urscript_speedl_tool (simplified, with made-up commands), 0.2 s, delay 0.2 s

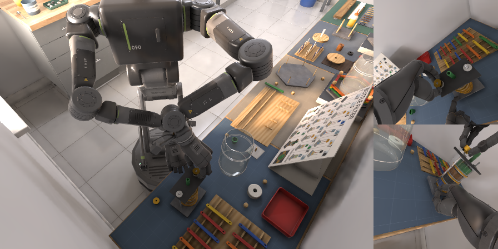R -35 883 431, 7 98 -19, 29 -20 -93, 0, tips 32 78 95, 29 110 121, 6 40 64, -10 37 59, -22 37 54. L 21 723 354, -1 100 0, -79 0 62, 18, tips 13 -30 124, 24 -64 124, 6 -62 124, -9 -40 60, -21 -40 54. Base. Camera 893, -1 79 61, 100 2 0

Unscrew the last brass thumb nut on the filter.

right: speedl(in_tool([0.000, 0.000, 0.000, 0.00, 0.00, 0.00]), a=5)
right: rq_move(255)
right: set_thumb([0.000, 0.000, 0.000])
right: set_index([0.005, 0.001, -0.002])
right: set_middle([0.000, 0.000, 0.000])
right: set_ring([0.000, 0.000, 0.000])
right: set_little([0.000, 0.000, 0.000])
left: speedl(in_tool([-0.002, 0.001, -0.002, -0.01, -0.01, -2.02]), a=5)
left: rq_move(246)
left: set_thumb([0.000, 0.000, 0.000])
left: set_index([0.000, 0.000, 0.000])
left: set_middle([0.000, 0.000, 0.000])
left: set_ring([-0.002, -0.002, -0.006])
left: set_little([-0.001, -0.002, -0.007])
set_base([0.000, 0.000, 0.00])
